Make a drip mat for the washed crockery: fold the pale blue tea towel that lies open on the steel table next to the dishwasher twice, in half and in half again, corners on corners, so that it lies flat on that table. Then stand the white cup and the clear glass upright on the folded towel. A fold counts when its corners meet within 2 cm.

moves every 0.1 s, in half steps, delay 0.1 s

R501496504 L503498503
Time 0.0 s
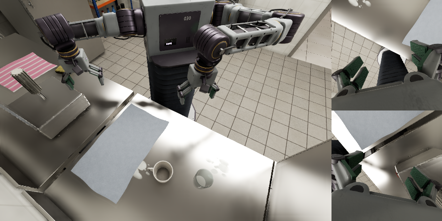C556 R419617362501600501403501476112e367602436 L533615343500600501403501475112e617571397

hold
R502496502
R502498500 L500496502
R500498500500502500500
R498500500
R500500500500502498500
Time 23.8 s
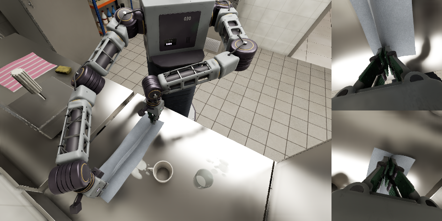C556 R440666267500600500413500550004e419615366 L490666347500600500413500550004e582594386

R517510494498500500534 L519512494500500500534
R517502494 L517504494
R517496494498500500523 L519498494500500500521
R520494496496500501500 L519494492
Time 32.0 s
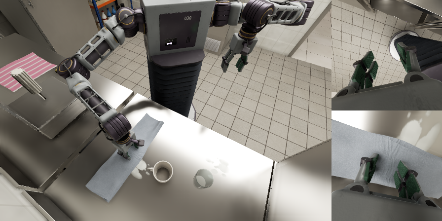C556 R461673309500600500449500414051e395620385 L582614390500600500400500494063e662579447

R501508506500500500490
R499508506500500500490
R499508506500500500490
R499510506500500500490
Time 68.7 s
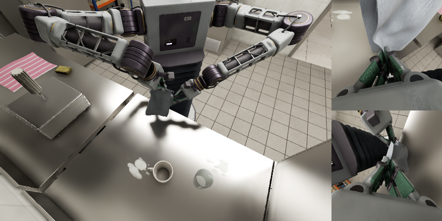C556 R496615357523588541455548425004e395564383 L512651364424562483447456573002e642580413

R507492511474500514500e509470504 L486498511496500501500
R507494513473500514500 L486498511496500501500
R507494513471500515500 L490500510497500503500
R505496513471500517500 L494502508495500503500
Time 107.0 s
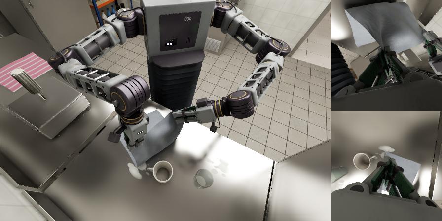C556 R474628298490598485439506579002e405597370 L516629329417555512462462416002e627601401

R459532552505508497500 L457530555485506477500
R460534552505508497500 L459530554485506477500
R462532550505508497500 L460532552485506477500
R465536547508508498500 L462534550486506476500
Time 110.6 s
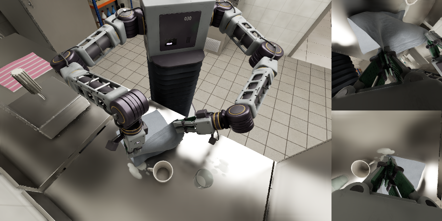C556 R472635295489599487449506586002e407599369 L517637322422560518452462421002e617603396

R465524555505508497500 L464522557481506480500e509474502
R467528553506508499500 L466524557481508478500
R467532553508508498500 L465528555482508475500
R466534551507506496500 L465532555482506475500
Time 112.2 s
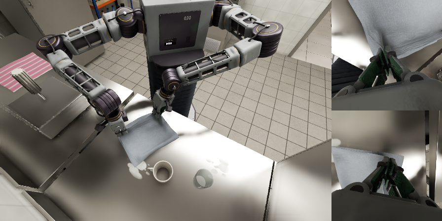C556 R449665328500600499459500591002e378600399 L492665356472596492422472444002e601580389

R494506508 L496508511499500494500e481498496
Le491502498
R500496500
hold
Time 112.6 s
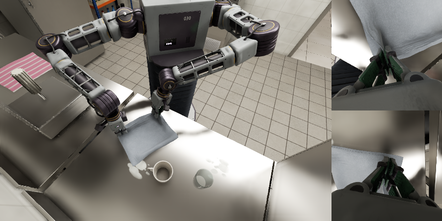C556 R448667330500600500459500591002e377600401 L491667358475596490421474444002e597578389

hold
R498494502 L501496504
R497492507 L501496506
R496490511 L500498508500500498500
R494492512
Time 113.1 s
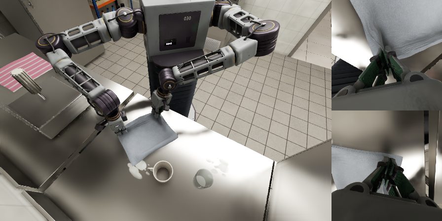C556 R448667331500600500459500591002e377600402 L491667358475596491421474444002e597578389

R494498510 L499500506498500498500
R496504509 L501502504
R497508507 L501504504
R497506505 L501502504500500498500
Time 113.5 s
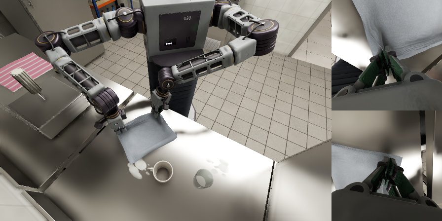C556 R447668333500600500459500591002e376599404 L491668359476596489421474445002e596577389

R499502504 L501500504
hold
hold
hold
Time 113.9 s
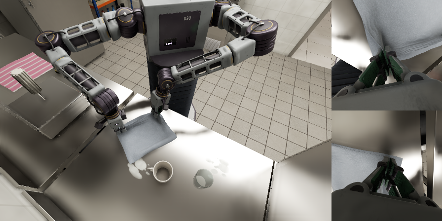C556 R446669333500600500459500591002e375599404 L490669359477597489421474445002e595578388

hold
R499496504500500500518 L505498505500500500518
R498496509500500500531 L508498508500500500531
R497496513 L510496510
R495496515500500500527 L512496510500500500528
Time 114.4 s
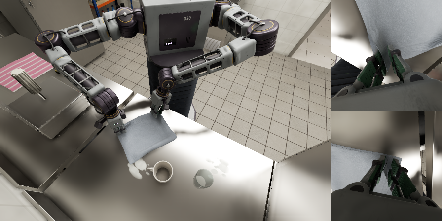C556 R446669334500600500459500591028e375599405 L491669360477597489421475445026e596578389

R496496517 L514496509
R496496517500500500515 L515496511500502500515
R495494515 L515494511
R495490515500500500505 L512492510500500500505
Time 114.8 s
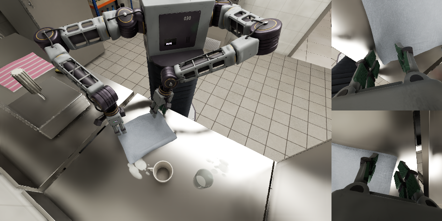C556 R444669337500600500459500591057e374597408 L494669361477597489420475445057e599577389

R497480513 L510482510
R498468509 L508468508
R499452506 L505452505
R501444506500500502496 L502444502500500500497e506474507
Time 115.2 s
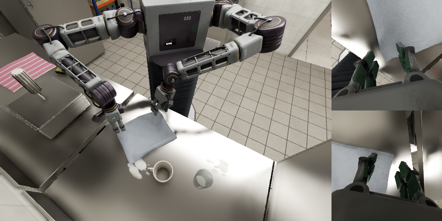C556 R444664339501600500459500591059e372595410 L496664363477597489420475445058e602575390

R507452505500490502500 L498452492
R513470503500480500500 L496470480500502498497
R515486505500472500500 L491486469501502496500
R519492504500466500500 L490494463501502496500
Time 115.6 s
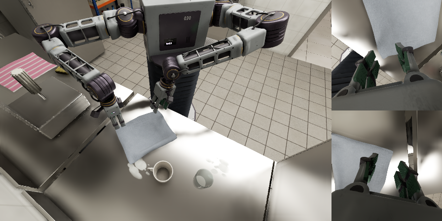C556 R445656340500600500451500587055e372594410 L495656360477597489420475446054e602571391

R519496504500464500500 L490496463501502496500
R520496506500464502500 L492496465
R520496508500464502497 L492496463499502496497
R522494505500464500500 L490496463501502496500
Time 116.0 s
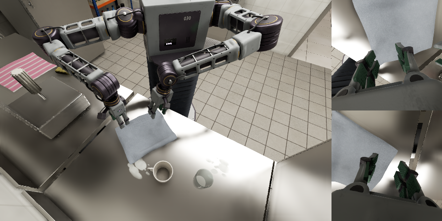C556 R449656340500600500429500571055e374596407 L493656351480598491418478446053e597573390

R520496506500466500500 L490496463501502496500
R520496506500466500500 L490496463499502496500e466508493
R522496505500464500500 L492496463499502496500e466504495
R520496506500464500500 L492496465502502498500
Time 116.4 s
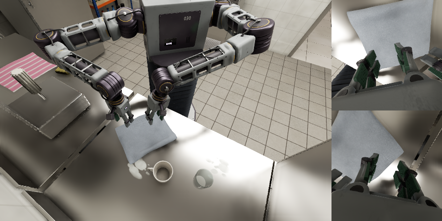C556 R453655341500600500413500549052e375597405 L490655342484598492417482448051e590575388

R518498508500464500500 L492498465502502498500
R518500508500466500497e507498486 L494502466499502496497
R519504510500466500500e506500488 L497506468
R517506513498464500500 L499506469500502498500
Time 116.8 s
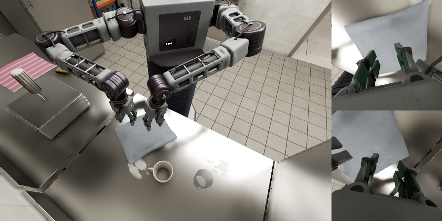C556 R457656342500600500403500524049e376598402 L489656334486599493415485449049e583578387

R516508517500464500500 L499506469500502498500
R516506515500466500500 L497508470500500498500
R516508515500466500500 L499508469499500496500
R516508515500464500500 L499508469
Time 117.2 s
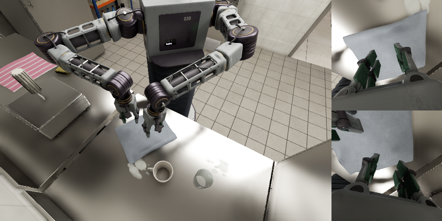C556 R460658345500600500400500498049e377598401 L488658327488599494415487450048e578581386

R516508515500464500500 L499508469500502498500
R518508514500464500500 L499508469500502498500
R518508514500464502500 L499508469500502498500
R515506513500466502500 L499508469500502498500
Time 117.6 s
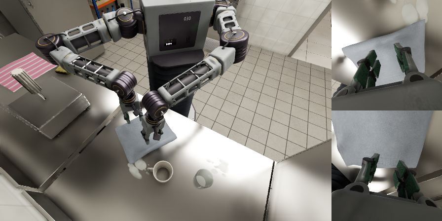C556 R464661348500600500404500471049e378600400 L487661320490599495414488451048e571585386

R513506513500470500500 L500506473499500496500
R511504512500476500500 L499504480500500498500
R508500508500486500500 L500500490
hold
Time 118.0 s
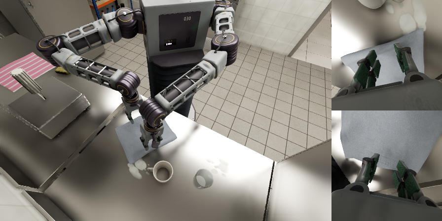C556 R466662350500600500412500452049e379601399 L487663314491600496413490451048e564589387

hold
hold
R500498502
hold
R498498500
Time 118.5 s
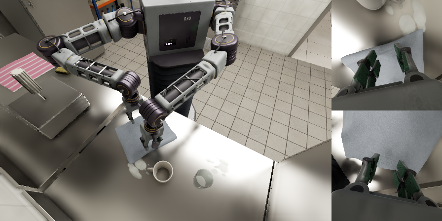C556 R466662350500600500413500451049e379601399 L487663314491599495413490451049e563590387

hold
hold
hold
R502500502 L503498503
R504504501 L503502503
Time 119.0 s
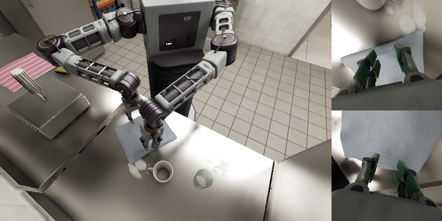C556 R466663349500600500413500451049e379601399 L487663314491599495413490451049e563590387

R504508501 L505506503e486502501
R504508501 L505506503e488502501
R502508502 L503504503
R502508502 L503506505
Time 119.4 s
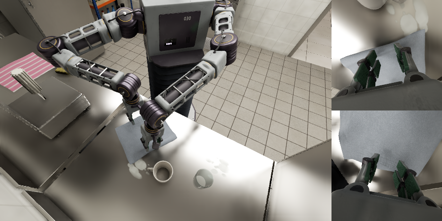C556 R466665349500600501413500451049e379602398 L487664313491599495413490451049e563589387

R504508499 L503506503
R504508499 L503506503
R504508501 L503506503
R504508501 L505506503
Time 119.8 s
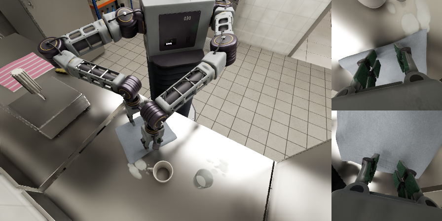C556 R467667349500600500413500451049e380602398 L488666314491599495413490451048e563590387

R504508501 L505504503
R502508502 L505504503
R502506502 L503506503
R502506502 L503506503
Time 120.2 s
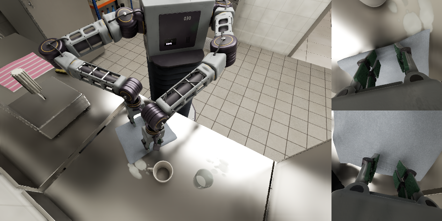C556 R467670349500600501413500451049e380603397 L488668314491599495413490451048e563591387

R502506502 L501504504
R500504502 L501504504
R500504502 L501506504
R500506502 L503506503
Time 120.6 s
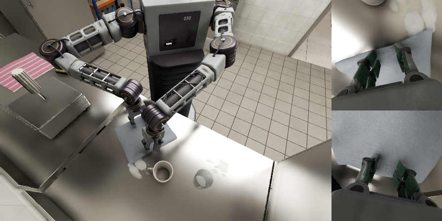C556 R467672348500600500413500451049e380604397 L488670314491599495413490451048e563593387

R502506502 L503506503
R502506502 L503506503
R500496502 L503496503
R500496502
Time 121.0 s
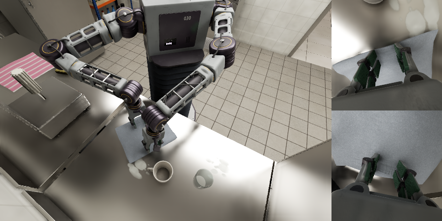C556 R467673348500600500413500451049e380604397 L488671314491599495413490451048e563593387

hold
L501498504
hold
hold
R508498506 L508498506502500498500
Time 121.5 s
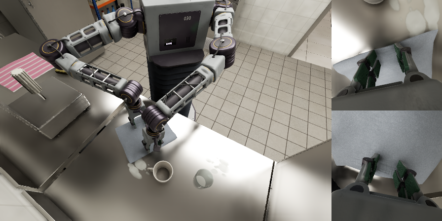C556 R467673348500600500413500451049e380604397 L488671314491600495413490451049e563593387

R514498509 L512498510503500493500
R519498512 L517500513504500491500
R520498514 L519500512504500491500
R519498512 L519500512505500493500
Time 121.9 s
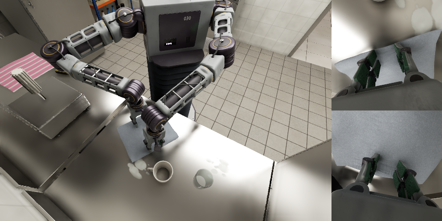C556 R470673350500600500413500451049e381605396 L491672315496600498413496451048e562593387

R517498511 L515500511505500493500
L510498508
hold
hold
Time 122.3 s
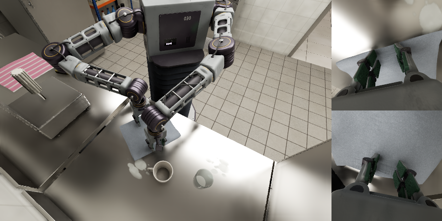C556 R472673351500600500413500451049e382606394 L493672316500600500413500451049e562593387

hold
L501498504
L503500503
L503502505
L503496503
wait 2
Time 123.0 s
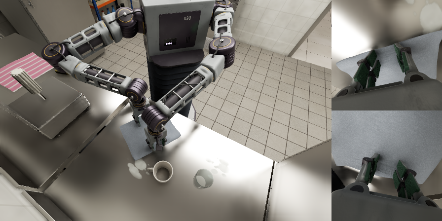C556 R472673351500600500413500451049e382606394 L493672317500600500413500451049e562593387

hold
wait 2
R500502502 L503502503
R500504502500500500490 L503504503500500500490
R500504502500500500490 L503504503500500500490
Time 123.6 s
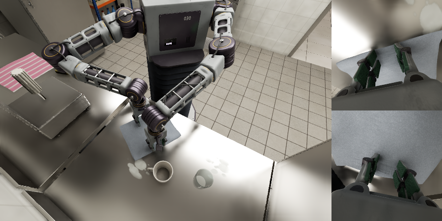C556 R472673351500600500413500451049e382606394 L493672316500600500413500451049e562593387

R500504502500500500490 L501504504
R500506502500500500490
L501506504500500500493
hold
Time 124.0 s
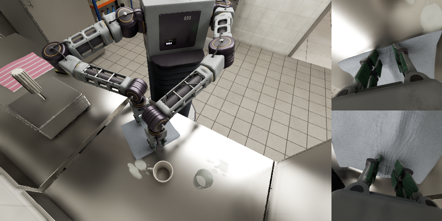C556 R472673351500600501413500451034e382606394 L493672317500600500413500451039e562594387

hold
hold
R500506502498500500493 L501506504500500500490
L501506504500500500490
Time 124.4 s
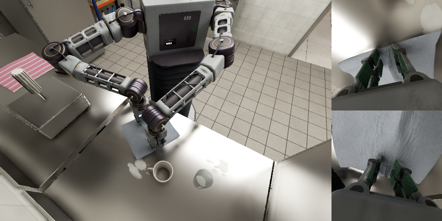C556 R472673351500600501413500451033e382606394 L493672317500600500413500451034e562594387

R500506502500500500490 L501506504500500500490
L500506502500500500493
R500506502500500500490 L500506502500500500492
R500506502500500500493
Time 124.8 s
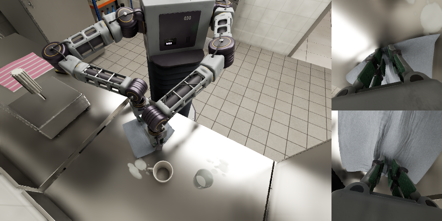C556 R473673351500600501413500451019e382606394 L493672317500600500413500451020e562594387

R501506504
R501506504500500500493
R501506504500500500493 L502506502498500500493
R501506504500500502493 L502506502498500500493
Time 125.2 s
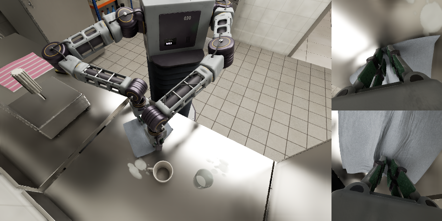C556 R473673351500600500413500451014e382606394 L493672317500600501413501451015e562594387

R501506504500500502494 L502506502498498500493
R501506504500500500494 L502504502500498500494
R500506502500500500494 L502504502500500500494
hold
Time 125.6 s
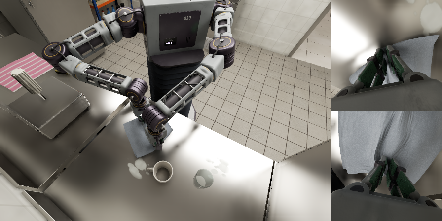C556 R473673351500600500413500452011e382606394 L493672317500600500413500451013e562594387

hold
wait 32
R499496504 L502494502
R499484504 L504484501
R501468504500498500500 L504466501498500500500
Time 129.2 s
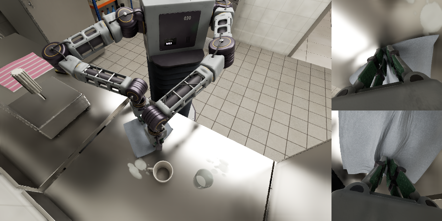C556 R472672351500600500413500451007e382606394 L493672317500600500413500451012e562593387

R501452504498498502500 L503450503
R499442504495500507500 L500440502495500507500
R497436503492500512500 L498438500492500512494
R498444500493500514500 L498444500493500514500e530474497
